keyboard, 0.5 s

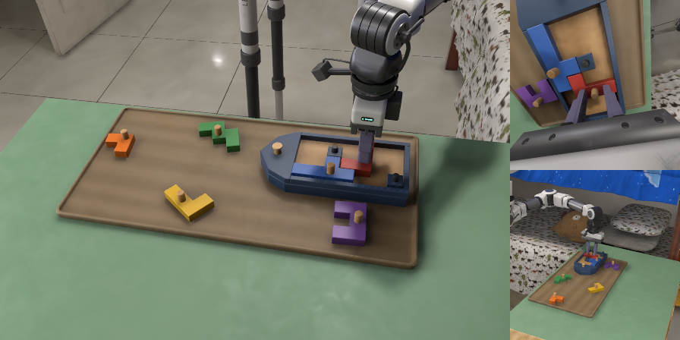R 152 593 646, 0 100 -1, 27 1 96, 30. Camera 654, -4 70 71, 100 6 0

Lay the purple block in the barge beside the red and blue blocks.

> a2 r21 s8
